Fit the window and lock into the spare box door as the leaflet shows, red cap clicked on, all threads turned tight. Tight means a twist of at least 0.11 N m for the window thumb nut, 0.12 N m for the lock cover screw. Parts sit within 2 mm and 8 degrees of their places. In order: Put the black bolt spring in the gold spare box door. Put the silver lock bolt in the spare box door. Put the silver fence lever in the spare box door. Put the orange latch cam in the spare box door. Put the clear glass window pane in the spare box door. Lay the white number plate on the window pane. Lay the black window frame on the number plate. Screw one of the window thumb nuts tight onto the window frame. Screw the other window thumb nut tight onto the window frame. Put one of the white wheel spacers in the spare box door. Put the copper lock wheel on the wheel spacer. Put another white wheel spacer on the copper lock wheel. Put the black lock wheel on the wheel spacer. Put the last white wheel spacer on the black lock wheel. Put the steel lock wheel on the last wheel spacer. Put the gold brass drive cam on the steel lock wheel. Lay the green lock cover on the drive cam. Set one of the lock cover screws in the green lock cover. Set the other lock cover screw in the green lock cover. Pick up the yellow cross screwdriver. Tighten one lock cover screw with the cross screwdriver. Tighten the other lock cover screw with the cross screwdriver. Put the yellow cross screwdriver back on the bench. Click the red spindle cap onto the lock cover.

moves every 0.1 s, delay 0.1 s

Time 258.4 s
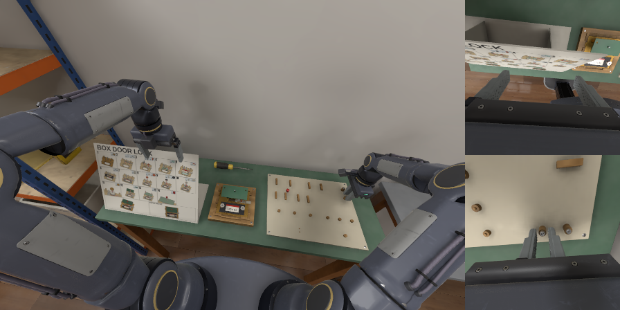C548 R627676345500600500516500599019e606568288 L440612349500600500599500485110e424536274

R499499499500500500481
hold
hold
hold
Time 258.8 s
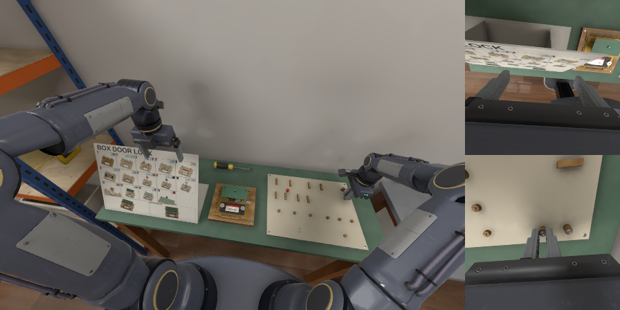C548 R627676345500600500516500599009e606568288 L440612349500600500599500485110e424536274

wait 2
R500491500
R499482500
R496470500
R489463499
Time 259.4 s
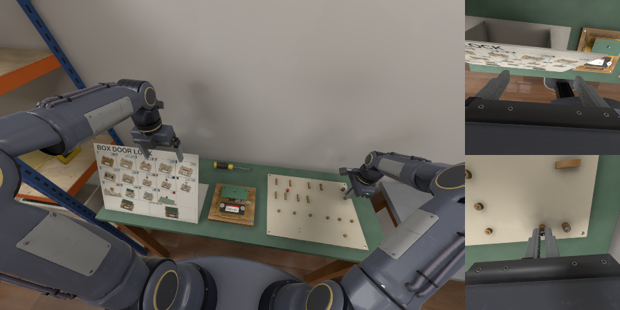C548 R627671345500600500516500599008e604565286 L440612349500600500599500485110e424536274

R475468500
R461480500
R450491502
R446496502
